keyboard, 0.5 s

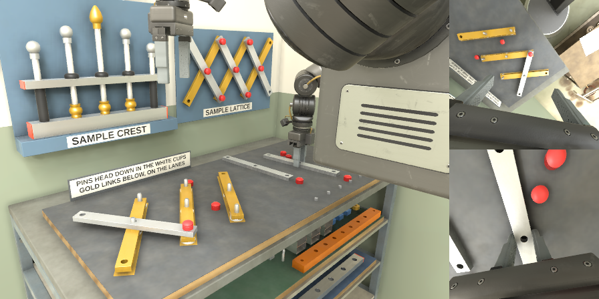R 274 399 1131, 0 100 0, 65 0 76, 30. L -98 56 673, 0 100 0, -20 0 -98, 110. Camera 433, 0 30 95, 100 -1 0

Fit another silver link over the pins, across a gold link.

R> a2 r32 s3 x29
